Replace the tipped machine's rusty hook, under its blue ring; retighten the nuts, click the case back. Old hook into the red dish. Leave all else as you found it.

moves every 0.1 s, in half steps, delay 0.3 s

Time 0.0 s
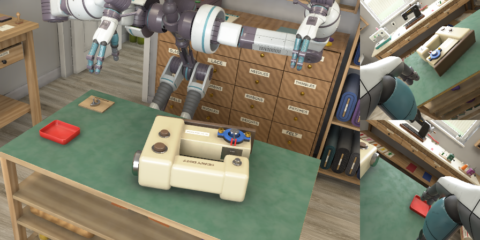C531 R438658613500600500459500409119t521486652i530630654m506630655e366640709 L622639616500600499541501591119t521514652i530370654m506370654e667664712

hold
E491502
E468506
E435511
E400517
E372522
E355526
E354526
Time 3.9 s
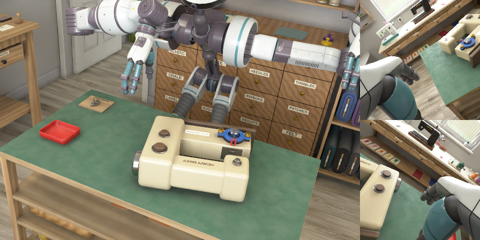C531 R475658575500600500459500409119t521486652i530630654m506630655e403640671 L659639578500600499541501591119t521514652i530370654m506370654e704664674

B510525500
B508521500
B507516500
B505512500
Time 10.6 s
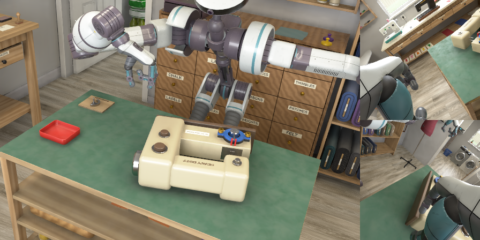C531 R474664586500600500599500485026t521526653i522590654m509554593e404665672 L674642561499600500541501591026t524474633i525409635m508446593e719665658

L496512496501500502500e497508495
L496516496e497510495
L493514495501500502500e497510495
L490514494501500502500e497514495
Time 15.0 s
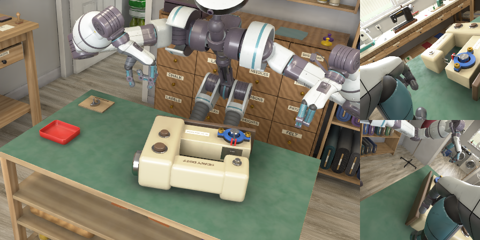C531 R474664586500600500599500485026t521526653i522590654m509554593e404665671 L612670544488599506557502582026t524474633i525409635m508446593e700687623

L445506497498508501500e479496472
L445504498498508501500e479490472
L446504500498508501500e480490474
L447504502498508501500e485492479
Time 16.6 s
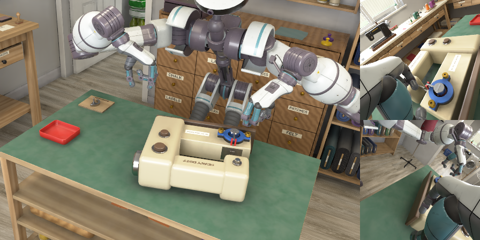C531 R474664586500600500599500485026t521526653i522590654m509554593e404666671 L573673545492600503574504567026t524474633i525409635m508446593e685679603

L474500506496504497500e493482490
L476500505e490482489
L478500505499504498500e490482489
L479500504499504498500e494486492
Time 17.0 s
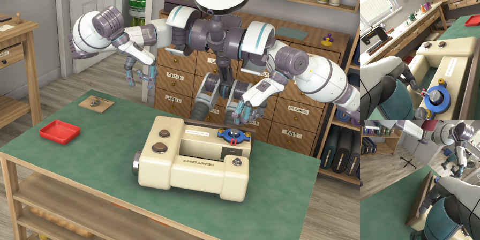C531 R474664586500600500599500485026t521526653i522590654m509554593e404665671 L567673546493600502577504564026t524474633i525409635m508446593e683675600

L482502505499504498500e495486494
L484502504497504499500e496484496
L484502504e496486496
L486500503497502499500e492490493
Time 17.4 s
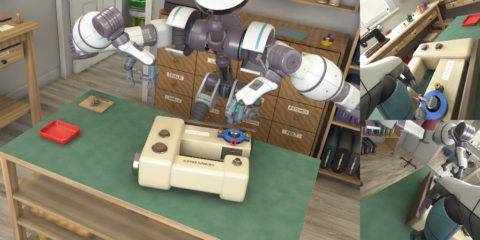C531 R474664586500600500599500485026t521526653i522590654m509554593e404666671 L562673547495600501578503562026t524474633i525409635m508446593e681672598

L488500504499502498500e492492493
L490500503499502498500e496488496
L492500502499502498500
L492500502
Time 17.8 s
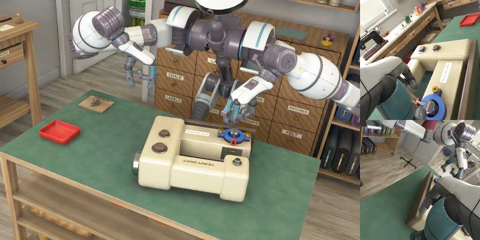C531 R474664586500600500599500485026t521526653i522590654m509554593e404665671 L559674548496600499580503560026t524474633i525409635m508446593e680669597

hold
L496500500e503494501
L498500501
hold
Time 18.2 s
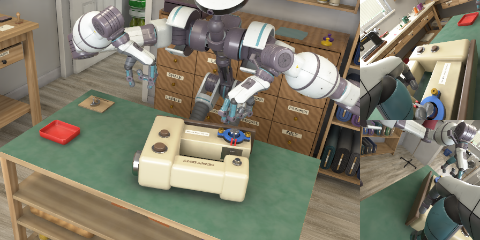C531 R474664586500600500599500485026t521526653i522590654m509554593e404666671 L557674548498600499580503559026t524474633i525409635m508446593e679668596

hold
hold
L502512499t500498500i500502500
L506526499t500497499i500503499
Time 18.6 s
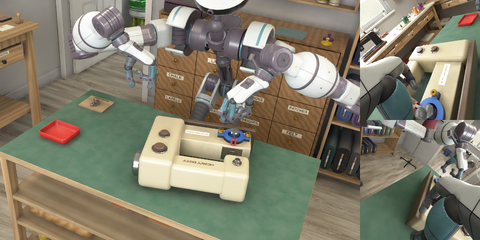C531 R474664586500600500599500485026t521526653i522590654m509554593e404666671 L557674548498600499580503559026t524474633i525409635m508446593e679667596

L513542500499500498500t500499500i500501500
L515550499t500497499i500503499
L511548499t500500501i500500501
L504540500
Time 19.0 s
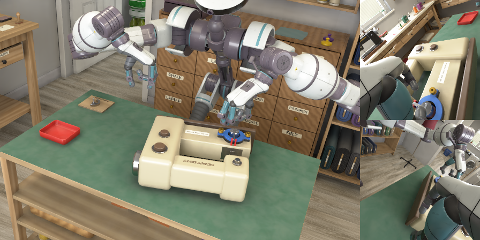C531 R474664586500600500599500485026t521526653i522590654m509554593e404666671 L557677548498600499580502559023t524472633i525411635m508446593e679668597

L500526500i500499500
L500518500t500501500
hold
hold
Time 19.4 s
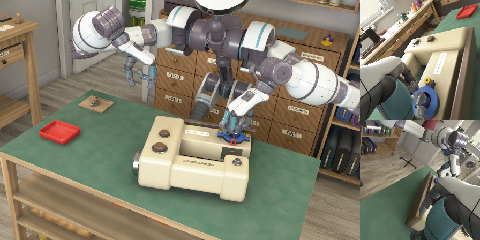C531 R474664586500600500599500485026t521526653i522590654m509554593e404666671 L559686548498600499580502559023t524472633i525412636m508446593e683670600

L500500500
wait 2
Lt500496500i500503500
Lt500495500i500505500
hold
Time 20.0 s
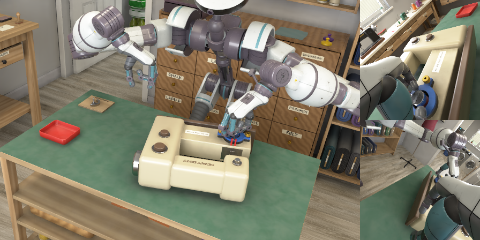C531 R474664586500600500599500485026t521526653i522590654m509554593e404666671 L559688548498600499580502559023t524472633i525412635m508446593e683671600

Li500505501
Li500505501
Lt500499500i501505500
Lt501498499i501504498
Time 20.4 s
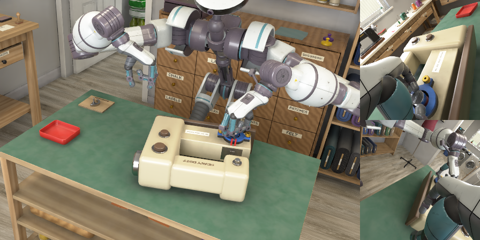C531 R474664586500600500599500485026t521526653i522590654m509554593e404666671 L559688548498600499580502559017t524468633i525416635m508446593e683671600

L500500500t502488495i503513493m500500497
Lt502478490i504521488m500501496
Lt502477489i504523487m500500496
Lt502475489i504525487m500500496
Li503525487m500500496
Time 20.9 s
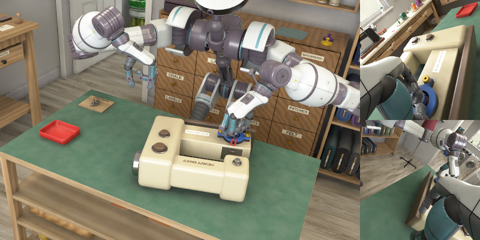C531 R474664586500600500599500485026t521526653i522590654m509554593e404666671 L559688548498600499580502559013t525466633i526420635m508446591e683671600

Lt502475489m500500496
Lm500500496
hold
Lt504475488m500500496
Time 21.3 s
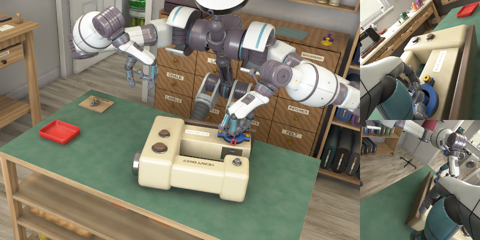C531 R474664586500600500599500485026t521526653i522590654m509554593e404666671 L560688548498600499580502560012t524465633i530420635m508446586e684671600

hold
hold
Lt505475488m500499498
hold
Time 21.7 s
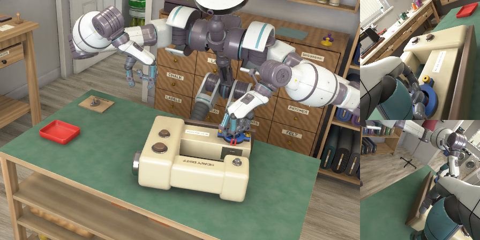C531 R474664586500600500599500485026t521526653i522590654m509554593e404666671 L559688548498600499580502560012t523465633i529420636m509446581e683671600

hold
L500496500
L500494500
L500492500
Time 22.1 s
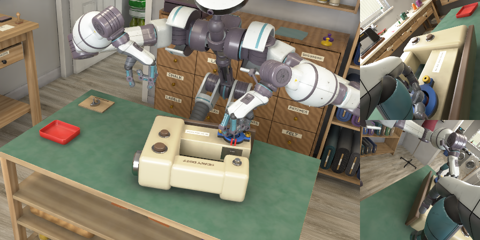C531 R474664586500600500599500485026t521526653i522590654m509554593e404666671 L559688548498600499580502560012t524465633i529420636m509445579e683671600

L500492500
L500488500
L498488501
L500492500
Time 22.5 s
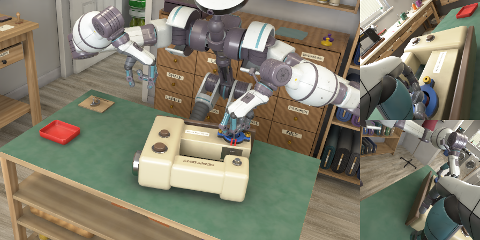C531 R474664586500600500599500485026t521526653i522590654m509554593e404666671 L559687548498600499580502559012t525465633i528420636m509445579e683671600

hold
hold
L500500500
hold
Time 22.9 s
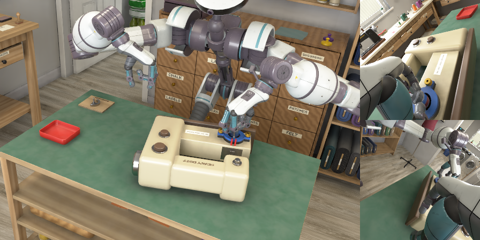C531 R474664586500600500599500485026t521526653i522590654m509554593e404666671 L559685548498600498580502559012t525465633i529420636m509445579e683670600

L498490501t504478490i502523487m500499500
L500474500t504479491i501521489
L491464500t504481492i501520489e490486489
L477462503500496500500t504482492i502519490
L450470507500488500500i503518491
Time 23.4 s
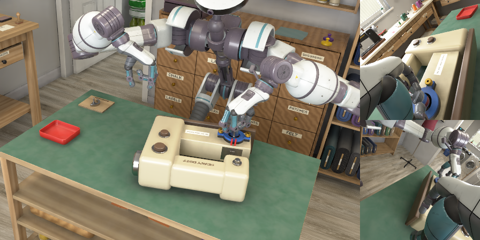C531 R474664586500600500599500485026t521526653i522590654m509554593e404666671 L559683548498600498580502559012t525465633i530420636m509444579e683670599

L420478511500478500500t502483493
L395492515500472500500i502517491
L383500517499468498500i503517492e391496430
L387516517499468498500e395496439
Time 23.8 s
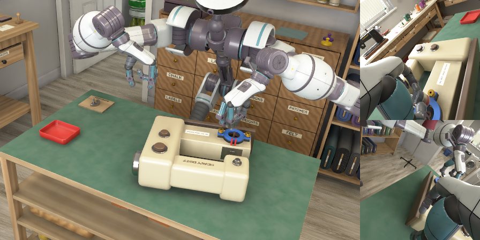C531 R474664586500600500599500485026t521526653i522590654m509554593e404665671 L553677549498600499577502564013t527465633i526420635m508444579e678668595

L402530514497470499500
L429546511498476501500
L459554507498482501500
L483550502498490501500
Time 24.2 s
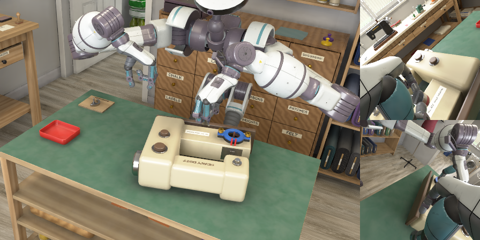C531 R474664586500600500599500485026t521526653i522590654m509554593e404666671 L531678552499600499562502579013t527466633i526420635m508444579e658668582

L494532501t500484493i503516492
L498516501
hold
hold
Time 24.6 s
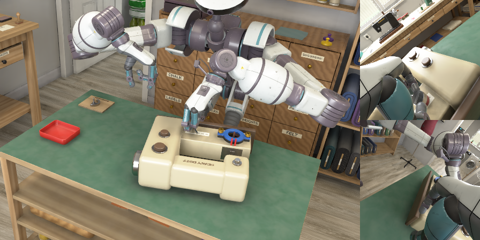C531 R474664586500600500599500485026t521526653i522590654m509554593e404666671 L523687553499600498553502585013t527466633i526420635m508444579e648671578

hold
L502502499500498500500
hold
hold
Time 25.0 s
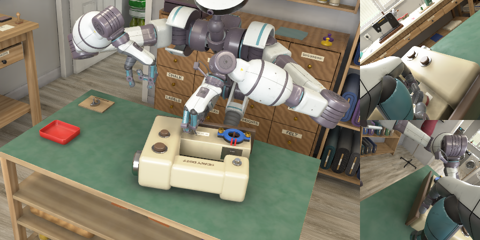C531 R474664586500600500599500485026t521526653i522590654m509554593e404666671 L523688553498600498553503585013t526466633i526420635m508444579e648673578

Lt501488496i502513495
L500502500t500496499i501505499
Lt500501500i500500501
Li500499500
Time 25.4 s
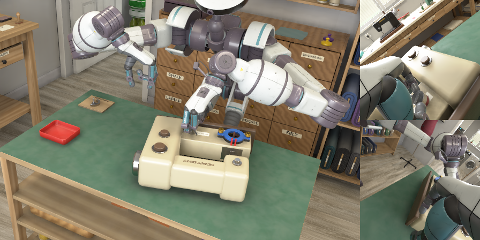C531 R474664586500600500599500485026t521526653i522590654m509554593e404666671 L523688553498600498552503585013t526466633i526420635m508444579e648672578

Lt500501500
Lt500501500i500500499
Lt500503500i500498499
Lt500508500i499492499m500501504
Lt499508500i499491499m500502509
Lt498503500i499495500m500502509
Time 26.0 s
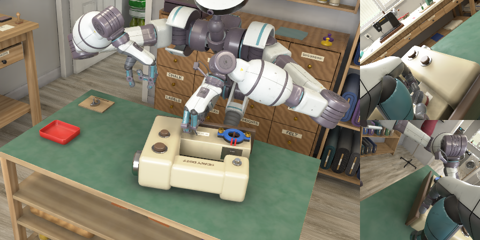C531 R474664586500600500599500485026t521526653i522590654m509554593e404666671 L523689553498600498552503585016t526467633i526418636m508444579e648673578

L500498500t499498500m500501508
L500486500t499497500i500501500m500500506
L500472500i500501500
L500450500e493472495
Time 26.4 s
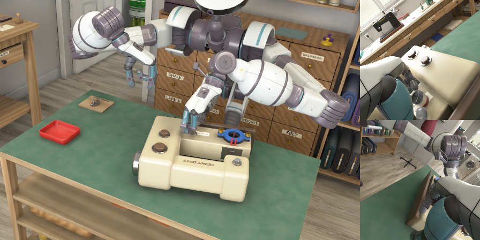C531 R474664586500600500599500485026t521526653i522590654m509554593e404666671 L523689553498600498552503585027t525475633i525410635m508446586e648673578

L498440501
L498442501
L500460500
L499478498
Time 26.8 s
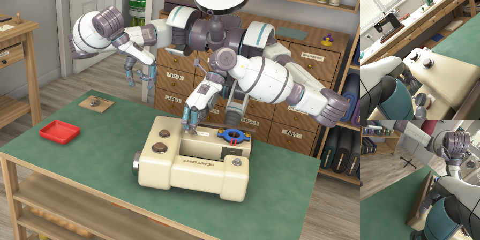C531 R474664586500600500599500485026t521526653i522590654m509554593e404666671 L523684553498600498552503585024t524472633i525411635m508446592e647670578

hold
L500500500
hold
hold
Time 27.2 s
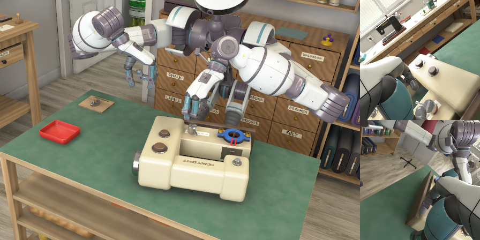C531 R474664586500600500599500485026t521526653i522590654m509554593e404666671 L523675553498600498552503585024t524472633i525411635m508446592e645666577

Lt500501501i500499502m500500501
Lt500507510i500490512m499498514
Lt500521519i501475519m498487539
Lt499533517i506466515m499452556
Lt500533508m501429545
Lt498521500i507489500m502447521
